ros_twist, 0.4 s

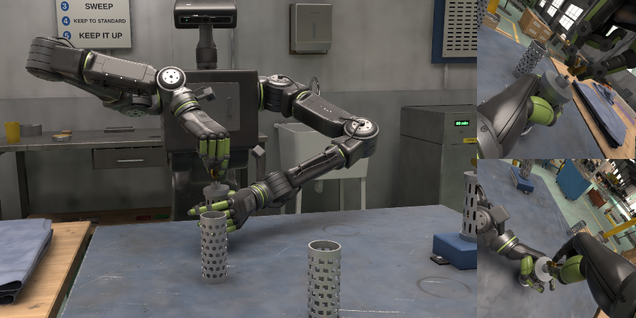R 455 -60 183, 5 4 -100, 81 58 7, 2, tips 17 35 124, 16 59 125, 7 46 63, -10 43 56, -22 42 51. L 444 -103 88, -17 -96 -21, -98 17 0, 0, tips 22 -46 117, 25 -77 128, 5 -42 105, -12 -53 116, -28 -104 102. Base. Camera 1477 -245 394, -96 22 -18, 23 97 -1

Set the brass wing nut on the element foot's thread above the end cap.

right_twist: {linear: {x: 0.007, y: 0.004, z: -0.015}, angular: {x: 0.00, y: 0.00, z: 0.00}}
right_gripper: {position: 0.000}
right_thumb: {thumb_x: -0.003, thumb_y: 0.000, thumb_z: 0.001}
right_index: {index_x: 0.000, index_y: 0.000, index_z: 0.000}
right_middle: {middle_x: 0.000, middle_y: 0.000, middle_z: 0.000}
right_ring: {ring_x: 0.000, ring_y: 0.000, ring_z: 0.000}
right_little: {little_x: 0.000, little_y: 0.000, little_z: 0.000}
left_twist: {linear: {x: 0.000, y: 0.000, z: 0.000}, angular: {x: 0.00, y: 0.00, z: 0.00}}
left_gripper: {position: 0.000}
left_thumb: {thumb_x: 0.000, thumb_y: 0.000, thumb_z: 0.000}
left_index: {index_x: 0.000, index_y: 0.000, index_z: 0.000}
left_middle: {middle_x: 0.000, middle_y: 0.000, middle_z: 0.000}
left_ring: {ring_x: 0.000, ring_y: 0.000, ring_z: 0.000}
left_little: {little_x: 0.000, little_y: 0.000, little_z: 0.000}
cmd_vel: {linear: {x: 0.000, y: 0.000}, angular: {z: 0.000}}
